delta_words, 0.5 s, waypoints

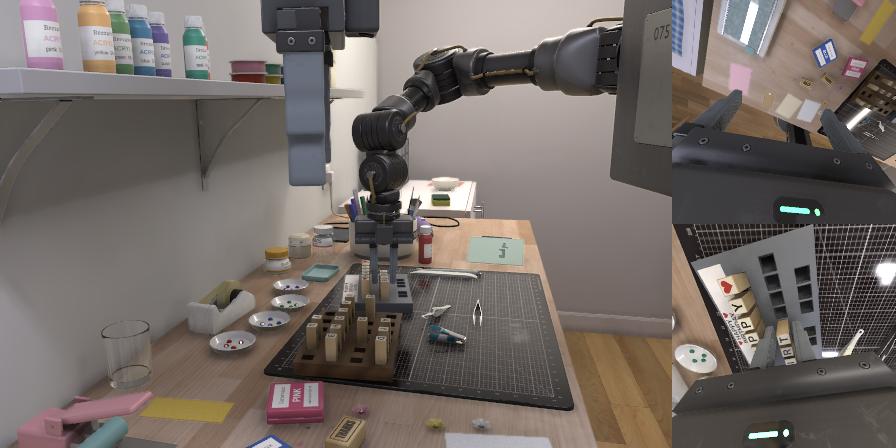R 88 341 1049, 0 100 0, 100 0 -6, 24. L -16 35 378, 0 100 0, 2 0 100, 110. Base. Camera 1106, 0 22 98, 100 2 0

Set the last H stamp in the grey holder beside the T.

R left 2 up 35 near 5 ccw 1 L right 0
